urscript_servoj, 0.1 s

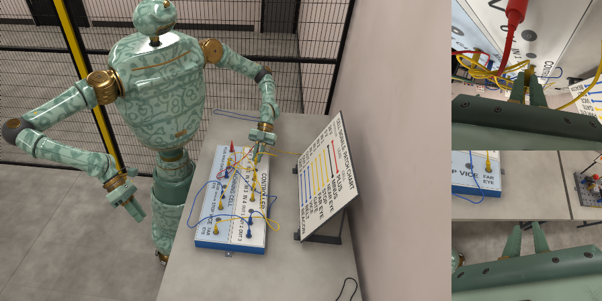R joints 81 83 -95 123 -144 45 -12, 479 -347 187, 68 18 -71, 66 -55 50, 22. L joints 25 57 -40 113 -117 52 -41, 445 187 105, 38 -65 -66, 86 50 0, 11. Torso joints 408. Base. Camera 1154 -482 1024, -60 44 -67, 60 80 -2
servoj([1.4140, 1.4501, -1.6593, 2.1526, -2.5169, 0.7801, -0.2036]) # right
rq_move(205) # right
servoj([0.4331, 0.9900, -0.6946, 1.9784, -2.0495, 0.9054, -0.7215]) # left
rq_move(229) # left
set_torso([0.408])
set_base([0.000, 0.000, 0.0000])

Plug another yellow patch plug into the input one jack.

servoj([0.4406, 0.9797, -0.7055, 1.9666, -2.0635, 0.9107, -0.7213]) # left
rq_move(255) # left
set_base([0.000, 0.000, -0.0001])
